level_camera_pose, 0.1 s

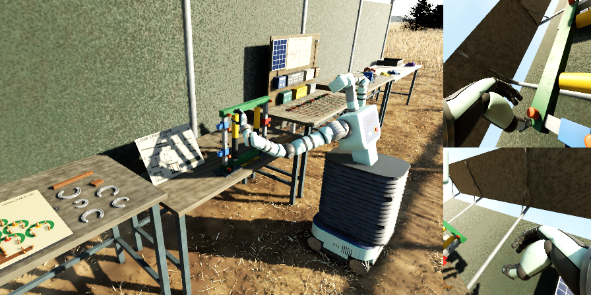R 883 416 2108, -88 47 -10, -47 -88 8, 33, tips 13 16 104, 20 62 105, 5 62 105. L 64 487 1527, -72 0 69, -35 87 -36, 33, tips 12 -16 104, 20 -62 105, 5 -62 105. Base. Camera 883, -1 41 91, 100 2 0
R721604777412547490453412508033t500500500i500500500m500500500 L516622632428500569465587464033t500500500i500500500m500500500 B500500500

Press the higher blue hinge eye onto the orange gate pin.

R721604777412546490453412508033 L522621626428500569465587464034
